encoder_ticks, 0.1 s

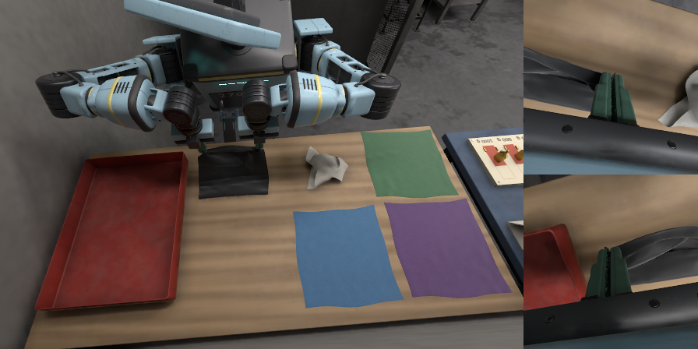R joints 148 40 -97 121 -61 90 -100, 379 -144 971, -13 0 -99, 1 100 0, 3. L joints 136 21 -83 111 -67 95 -87, 381 37 970, -13 -1 -99, 0 100 -1, 3. Torso joints 326. Base. Camera 862 28 1597, -51 1 -86, 8 100 -4
3732,2501,949,3429,1359,3069,915,3,3594,2288,1099,3315,1289,3130,1055,3,326,0,0,2048

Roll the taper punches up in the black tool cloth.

3718,2482,954,3348,1372,3105,864,5,3588,2276,1105,3233,1301,3163,995,4,326,0,0,2048
